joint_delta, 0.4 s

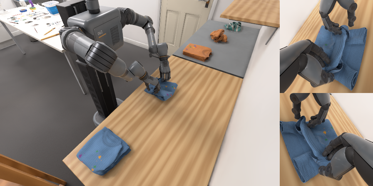R joints 95 39 -127 125 13 -50 119, 416 31 41, -1 -1 -100, 87 50 -1, 26, tips 17 26 123, 25 68 124, 6 68 124, -14 68 121. L joints 3 68 -37 133 42 -47 14, 428 174 41, -1 1 -100, -71 70 1, 26, tips 17 -26 123, 25 -68 124, 6 -68 125, -14 -68 121. Torso joints 671. Camera 719 -584 733, -38 57 -73, 85 53 -3

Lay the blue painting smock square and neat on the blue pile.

R500496501509507496497499t500500500i500500500m500500500r500500500 L492510500512499497499499t500500500i500500500m500500500r500500500
